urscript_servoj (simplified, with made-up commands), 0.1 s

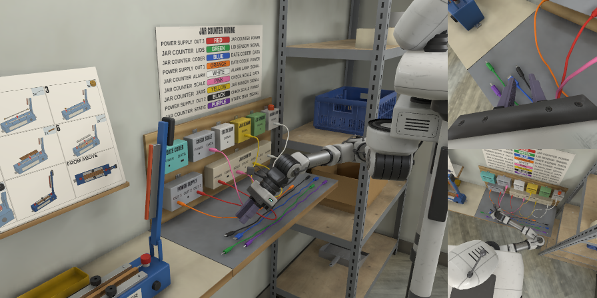R joints 75 77 -100 141 -125 52 27, 646 104 55, 49 51 -71, 72 -70 0, 28. Torso joints 623. Base. Camera 174 1096 654, 45 -83 -32, -88 -47 -1
servoj([1.3027, 1.3496, -1.7427, 2.4683, -2.1737, 0.9156, 0.4776])
rq_move(191)
set_torso([0.623])
set_base([0.000, 0.000, 0.0000])

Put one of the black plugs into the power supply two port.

servoj([1.2961, 1.3572, -1.7567, 2.4485, -2.1437, 0.8910, 0.4341])
set_base([0.000, 0.000, -0.0001])
